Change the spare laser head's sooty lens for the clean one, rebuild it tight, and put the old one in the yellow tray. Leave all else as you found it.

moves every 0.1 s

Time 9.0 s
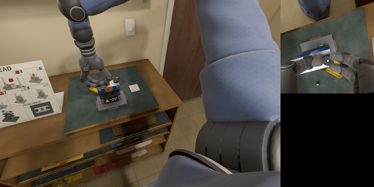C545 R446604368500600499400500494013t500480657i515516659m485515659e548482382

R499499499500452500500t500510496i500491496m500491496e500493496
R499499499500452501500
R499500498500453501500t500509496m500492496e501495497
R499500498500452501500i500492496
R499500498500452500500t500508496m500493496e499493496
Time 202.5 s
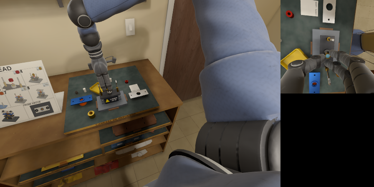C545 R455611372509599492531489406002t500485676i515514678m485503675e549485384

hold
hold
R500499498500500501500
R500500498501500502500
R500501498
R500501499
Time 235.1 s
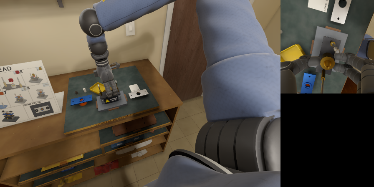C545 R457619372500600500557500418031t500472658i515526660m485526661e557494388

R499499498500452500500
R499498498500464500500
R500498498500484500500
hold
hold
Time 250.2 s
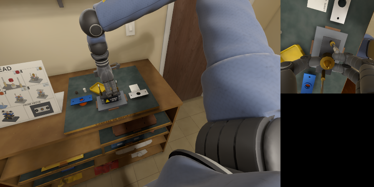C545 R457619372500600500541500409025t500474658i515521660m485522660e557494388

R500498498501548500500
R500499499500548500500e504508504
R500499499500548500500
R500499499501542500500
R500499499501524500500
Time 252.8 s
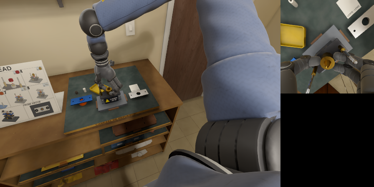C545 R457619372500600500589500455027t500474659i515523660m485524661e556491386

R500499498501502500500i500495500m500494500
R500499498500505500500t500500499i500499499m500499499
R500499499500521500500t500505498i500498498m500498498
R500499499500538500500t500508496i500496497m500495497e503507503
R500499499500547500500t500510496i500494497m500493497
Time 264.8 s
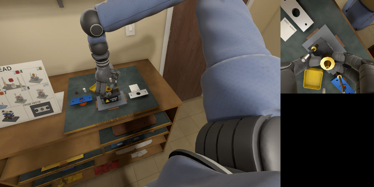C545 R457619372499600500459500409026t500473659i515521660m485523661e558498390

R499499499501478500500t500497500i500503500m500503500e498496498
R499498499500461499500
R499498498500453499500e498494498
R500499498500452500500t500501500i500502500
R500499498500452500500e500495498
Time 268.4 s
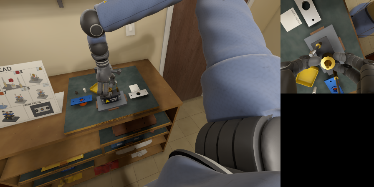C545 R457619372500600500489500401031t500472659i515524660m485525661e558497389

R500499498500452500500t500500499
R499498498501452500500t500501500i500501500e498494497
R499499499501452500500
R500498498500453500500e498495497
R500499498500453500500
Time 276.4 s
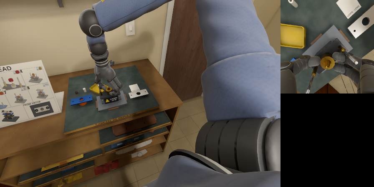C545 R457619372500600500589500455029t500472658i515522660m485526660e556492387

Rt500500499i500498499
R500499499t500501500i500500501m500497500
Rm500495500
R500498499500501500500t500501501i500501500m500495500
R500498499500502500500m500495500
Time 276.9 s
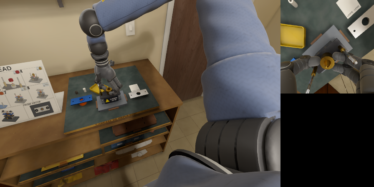C545 R457619372500600500589500455028t500472658i515522660m485522661e556492387

R500499499500503500500t500502500i500499499m500499499
R500499498501518500500t500505498i500496499m500497498
R500499499501536500500t500509497i500493498m500494497e503506503
R500499499500546500500t500510495i500493497m500492496
R499499498500548501500t500509496e504507503
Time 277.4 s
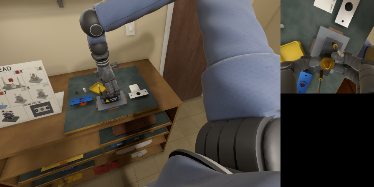C545 R458619372500600500553500415024t500474658i515519659m485524660e557494387

R498499497500539501500
R497498497500520500500i500497499m500489496
Ri500499500
R495498497501501500500
hold
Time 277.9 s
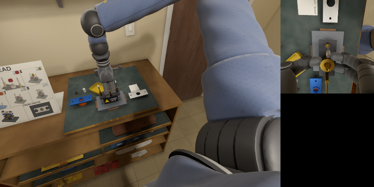C545 R458619372500600500529500404022t500475658i515515659m485524660e557495388

hold
Rt500504498i500499499m500495498
R495497497t500501500i500500499m500499500
Rt500499500i500502500m500501500
R495495497t500497500i500503500m500502500
R495488497t500496500i500505500m500503500
R495480497t500495500i500510500m500504500
R497474497t500498500i500510500m500503499
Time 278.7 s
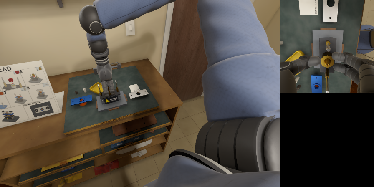C545 R457615372499600500528500404032t500471658i515522659m485528661e558493387

R499475498i500509500m500500499
R500488499i500504501
R501503499i500500501
R500506499
Ri500499500
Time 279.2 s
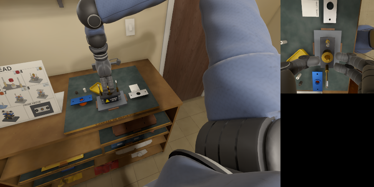C545 R457611372499600500529500404036t500470658i515528660m485528660e559492386

hold
hold
Rt500498503i500502502m500502502
Rt500486512i500516512m500515512
Rt500465520i500538520m500538520
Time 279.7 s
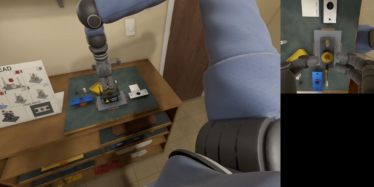C545 R457611372499600500529500404038t500469660i515529662m485530661e559491386

Rt500451516i500548516m500548516
Rt500458507i500540506m500540506
Rt500473499
Rt500487498i500514498m500514498
Rt500494498
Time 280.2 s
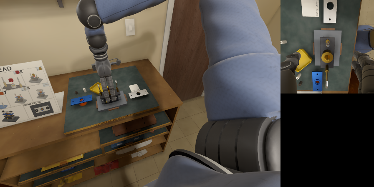C545 R457611372500600500529500404152t500410678i515586679m485586679e559491386

hold
R499494499t500508499i500491499m500490499e501497498
R498485499t500511500i500488500m500488500e502492496
R495475498t500511499i500490499m500490499e500488494
R489469497t500509499i500490499m500490499
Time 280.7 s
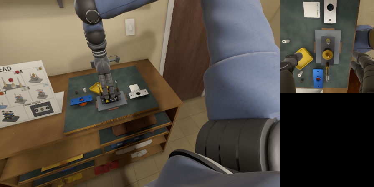C545 R456606372499600500529500404137t500419677i515579678m485579678e559488384

R480470496t500507500i500489500m500489500
R470477496500499500500t500506500i500488500m500488500
R462486496t500506500i500488500m500488500
R459496496t500507500i500488500m500488500e461495498
R460504496500499500500t500507500i500488500m500488500
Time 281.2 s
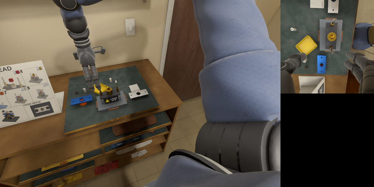C545 R440596371500600500530500404109t500430677i515562678m485561678e544481382

R462510495t500508500i500488500m500488500
R464516495t500509500i500488500m500488500
R466520496t500509500i500488500m500488500
R469525497t500510500i500490500m500495500e467515503
R472529496500499501500t500510500i500495500m500495500e469517503
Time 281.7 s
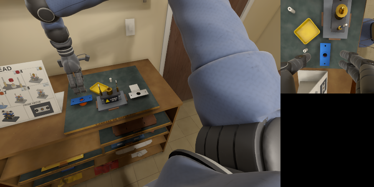C545 R421606370500600500530500405079t500443677i515544678m485545678e523486383

R478530496t500510500i500497500m500496500
R486532497t500511500i500498500
R493529498t500502500i500496500m500497500
R498524499t500502500i500499500m500499500
R500516499t500503500i500498500m500498500
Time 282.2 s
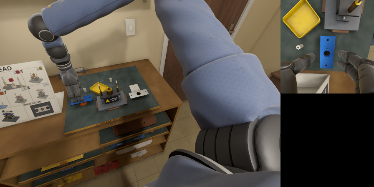C545 R414622369500600499531500405064t500454677i515540678m485541678e514496385

Rt500510499i500494499m500494499
R500500498t500502500i500499500m500498500
Rt500501500i500502500m500501500
Rt500498500
R500500499
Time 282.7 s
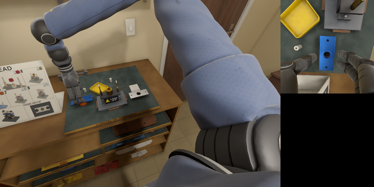C545 R414624369499600500531500405058t500458677i515539678m485539678e514498386

R500502499
R500507499m500501500
R500513499e495507501
R499514499e494507501
R499509498e496508502
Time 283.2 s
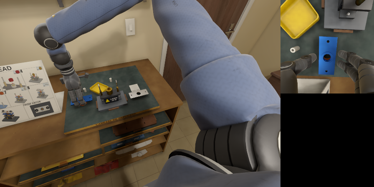C545 R414629369500600500531500405059t500458676i515540678m485540678e512500386

R500505498
hold
hold
hold
Rt500505500i500495500m500495500
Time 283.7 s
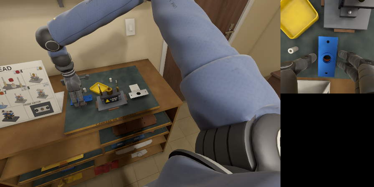C545 R414631369499600500531500405059t500458676i515540678m485540678e512501387

hold
Rt500505500i500495500
Rt500505500i500495500m500495500
Rt500505500i500495500m500495500
Rt500500501i500495500
Rt500503499i500498499m500499499
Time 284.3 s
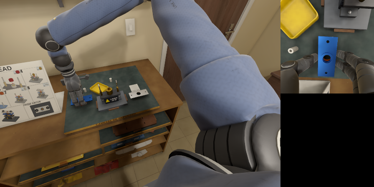C545 R414631369499600500531500405047t500463677i515533678m485533678e512501387

Rt500508498i500496499m500496499
Rt500513496i500493498m500493498
Ri500492498m500492498
R500495499t500512497i500490498m500491498
R500490499
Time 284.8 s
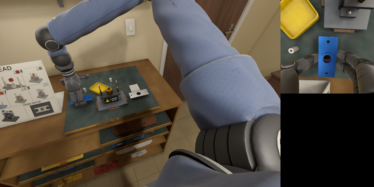C545 R414630369499600500531500405045t500466676i515533678m485534678e513501386

R501479498
R502466498
R506454499501499500500
R513447500e520470491
R522446501e529469491
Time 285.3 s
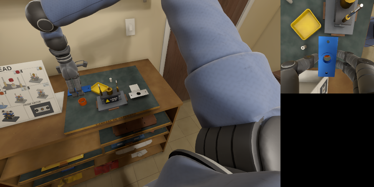C545 R419609369499600501532501405045t500466676i515533678m485534678e520490383

R530450500e536474493
R539459501e543481495
R547466503e549486496
R552476503500499499500e552493498
R556485503e555499499
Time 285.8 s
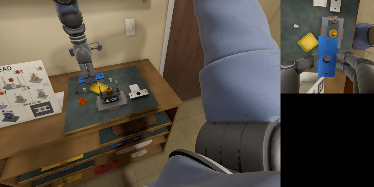C545 R439592371499600501533501406045t500466676i515533678m485534678e545479381

R550497502e547498497
R541509502e535494494
R526514500499499498500e520498497
R511512499e507504501
R502509499500500499500
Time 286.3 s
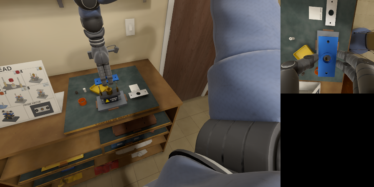C545 R457596372500600500534500406045t500466676i515533678m485534678e561478379

R499505499
R500502498
R500501498
hold
hold
hold
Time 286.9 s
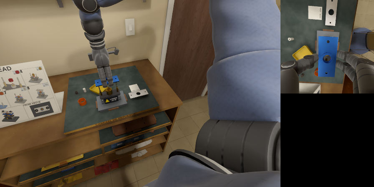C545 R457598372500600500534500406045t500466676i515533678m485534678e561479379

hold
R499499499500501500500
R499499499499501500500
R499501498499501500500
R499502498
R500502498
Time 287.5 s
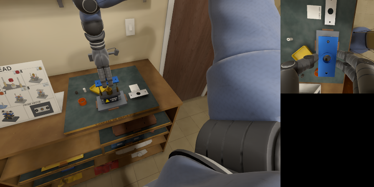C545 R457599372500600499532499405045t500466676i515533678m485534678e560480380

R500502499
R500502499
R500501499
R500500498
hold
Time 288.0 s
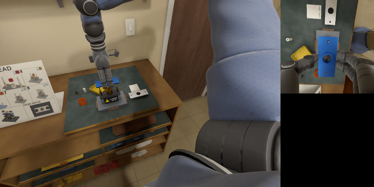C545 R457600372500600499532499405045t500466676i515533678m485534678e560481381

hold
hold
R500506499
R499513499
R499517498
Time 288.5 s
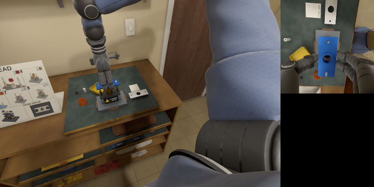C545 R457604372500600499532499405045t500466676i515533678m485534678e559483382

R500516499e498509505
R500515498e499508505
R500513498e499508505
R500509499
R500504499
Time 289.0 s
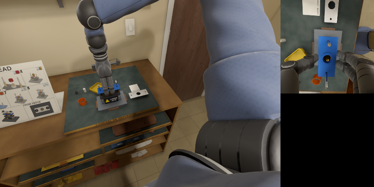C545 R457612372500600499532499405045t500466676i515533678m485534678e557486384

hold
R500500498
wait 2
Rt500508498i500493498m500493499
R500499498t500503500i500497500m500498500
Rt500499500i500501500m500501500
R500497498t500498500i500502500m500502500
R500487499t500497500i500503500m500503500
R498475498t500496500i500504500m500504500
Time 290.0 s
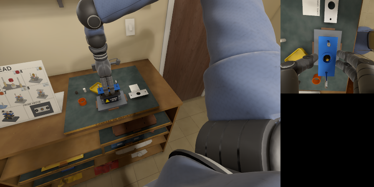C545 R457611372500600499532499405049t500463676i515535678m485535678e558486383

R492466497t500495500i500505500m500504500
R482464497e490481490
R467471497m500502500e473482492
R454483496e458489496
R448498496501500500500e450498499
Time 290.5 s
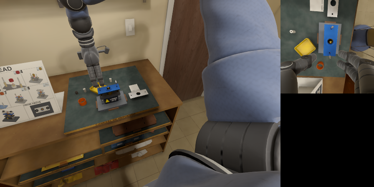C545 R444595371500600499532499405059t500458676i515540678m485540678e547477379

R449509496e450506501
R453518495e453512503
R457526495e454517504
R464535496e459523506
R471541497e465527508
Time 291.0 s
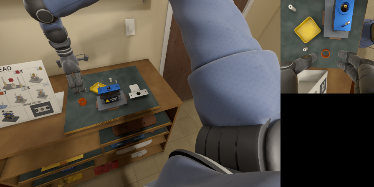C545 R421605370501600500532499405059t500458676i515540678m485540678e521482380

R481544498e474529510
R490541498e483528510
R496531498e491522508
R500518499
R501507499
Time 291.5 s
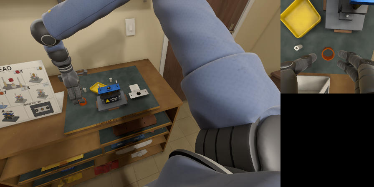C545 R414626369500600500532500405059t500458676i515540678m485540678e512493383

hold
hold
hold
R500501499t500505500i500495500m500495500
R500505499
R499511498t500501500i500499500m500500501
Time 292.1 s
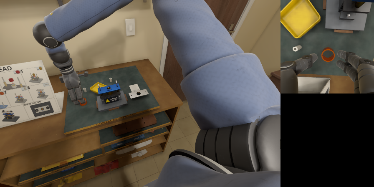C545 R414628370500600500532500405053t500462676i515537678m485537678e512495384

R499515498t500503500i500497500m500498500
R500513499t500501500i500499500m500499500
R500508499t500505499i500496499m500496499
R500503498t500501500i500499500m500499500
R500500498
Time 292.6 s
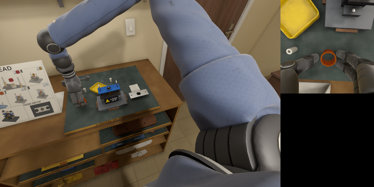C545 R414634369500600500532500405047t500465676i515534678m485535678e510499385

hold
Rt500499500
R500499499t500504500i500496500m500496500
Ri500495500m500495500
Rt500504500i500495500m500495500
Rt500504500i500495500m500495500
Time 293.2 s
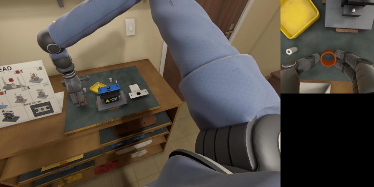C545 R414634369500600500532500405040t500468676i515530678m485531678e510499385

Rt500504500i500495500m500495500
Rt500504500i500495500m500495500
Rt500501500i500499500m500499500
Rt500504499i500497499m500497499
Rt500508497i500495498m500495498
Rt500510497i500493498m500493498
R500498499
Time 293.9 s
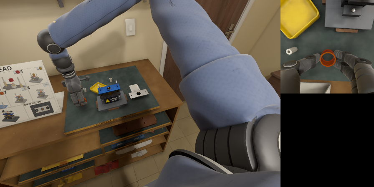C545 R414634369500600500532500405034t500471676i515527678m485527678e510499385

R500493499t500510498i500492498m500492498
R500485498
R501474498e505485495
R503464499
R507454499
